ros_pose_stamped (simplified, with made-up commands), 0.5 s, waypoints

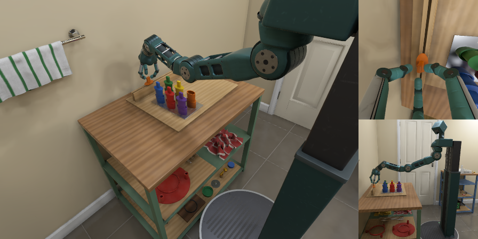R 774 -43 127, 25 3 -97, -90 38 -22, 30, tips 0 -23 153, 20 12 153, -20 12 152. Base. Camera -127 530 679, 58 -50 -65, -69 -72 -6
pose: {position: {x: 0.7742, y: -0.0434, z: 0.1272}, orientation: {x: -0.552, y: 0.824, z: -0.057, w: 0.115}}
gripper: {position: 0.0301}
thumb: {thumb_x: 0.0000, thumb_y: -0.0233, thumb_z: 0.1526}
index: {index_x: 0.0201, index_y: 0.0116, index_z: 0.1525}
middle: {middle_x: -0.0203, middle_y: 0.0117, middle_z: 0.1524}
base: {forward: 0.0000, left: 0.0000, turn_left: 0.000}

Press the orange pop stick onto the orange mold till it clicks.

pose: {position: {x: 0.7736, y: -0.0432, z: 0.1003}, orientation: {x: -0.552, y: 0.824, z: -0.055, w: 0.118}}
gripper: {position: 0.0227}
thumb: {thumb_x: 0.0000, thumb_y: -0.0181, thumb_z: 0.1514}
index: {index_x: 0.0160, index_y: 0.0094, index_z: 0.1512}
middle: {middle_x: -0.0163, middle_y: 0.0095, middle_z: 0.1511}
